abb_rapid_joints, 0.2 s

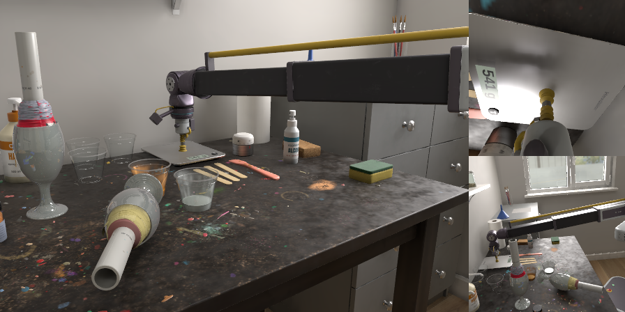R joints -52 85 293 293 0 -85 73, 708 833 18, 0 0 -100, 36 93 0, 0. Torso joints 561. Camera -441 509 328, 95 14 -27, 15 -99 0
MoveAbsJ [-51.7,85.2,292.7,292.7,-0.1,-85.0,72.5], vmax, fine, tool0;
g_MoveTo 0.0;
Set_torso [560.8];

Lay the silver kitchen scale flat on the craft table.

MoveAbsJ [-51.7,85.6,291.8,291.8,-0.1,-85.3,72.5], vmax, fine, tool0;
